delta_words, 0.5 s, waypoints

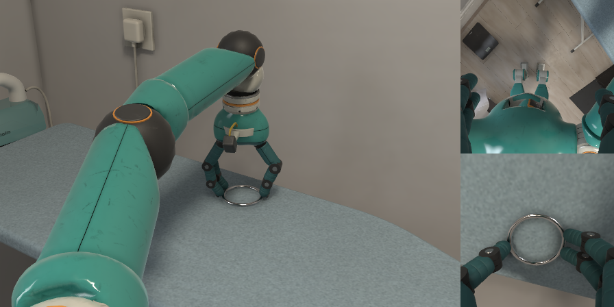R 15 485 917, 1 100 5, -98 0 21, 57, tips 0 -39 146, 12 37 147, -12 34 147. L -356 154 552, 0 100 0, 98 0 18, 126, tips 0 75 145, 12 -74 147, -12 -74 147. Camera 1385, 0 42 91, 100 1 0

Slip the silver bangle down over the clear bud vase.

R down 1 close 23t500526493i500481496m500479495 L right 0
